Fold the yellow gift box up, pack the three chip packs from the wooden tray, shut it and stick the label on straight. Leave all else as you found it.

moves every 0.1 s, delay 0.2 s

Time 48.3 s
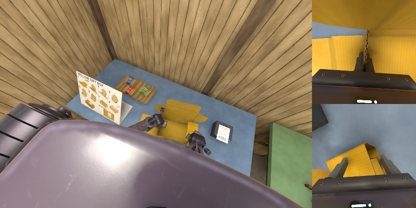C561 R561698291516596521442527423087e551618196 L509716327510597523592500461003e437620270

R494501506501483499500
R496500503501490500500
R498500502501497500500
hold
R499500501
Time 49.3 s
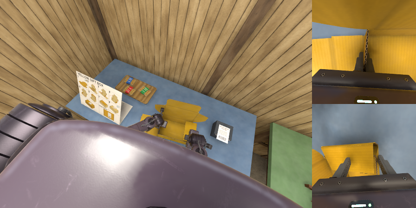C561 R557699294508596525470526408071e552618195 L509716327510597523592500461003e437620270

R495506502494493502500
hold
R497507501
hold
hold
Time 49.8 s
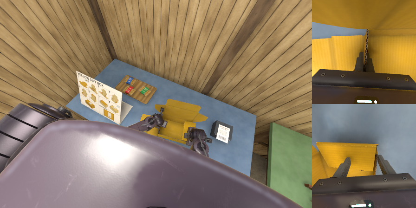C561 R556699295504599516482517403070e553619201 L509716327510597524592500462003e438620271

R496506501496498502500
R494506501494496502500
R494509502493496502500
R495511502492497502500
R496514501491499503500
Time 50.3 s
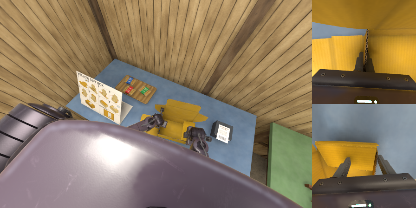C560 R555699296503599513485513402070e553619202 L509716327510597524592500461003e438620271

R497517501491500503500
R498520500491500502500
R499522500491499502500
hold
hold
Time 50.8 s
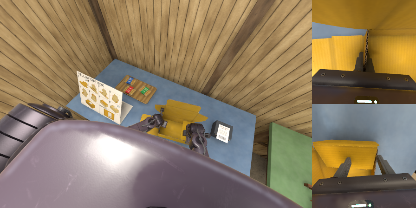C560 R554699297502600505485505401068e554621208 L510716328511596525592500462003e438620272

R501522499
hold
hold
hold
hold
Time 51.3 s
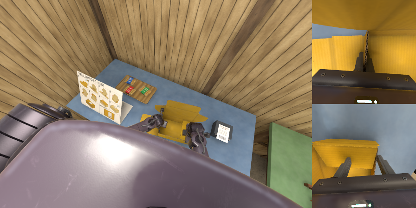C560 R554699298502600504485505401068e554621210 L510716328511596526592500462003e438620272

hold
R502518497498500502516
R502514496503500501500
R502511495505498500500
R503509494506496500500
